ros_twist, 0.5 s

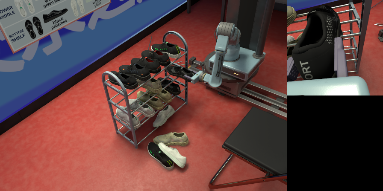R 485 -67 432, -8 -99 -9, -100 8 3, 53. Base. Camera 1738 748 1593, -51 -54 -67, -66 75 -10

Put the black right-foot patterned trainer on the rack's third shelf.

twist: {linear: {x: -0.010, y: -0.188, z: -0.005}, angular: {x: 0.00, y: 0.00, z: 0.00}}
gripper: {position: 0.045}
cmd_vel: {linear: {x: 0.000, y: 0.000}, angular: {z: 0.000}}
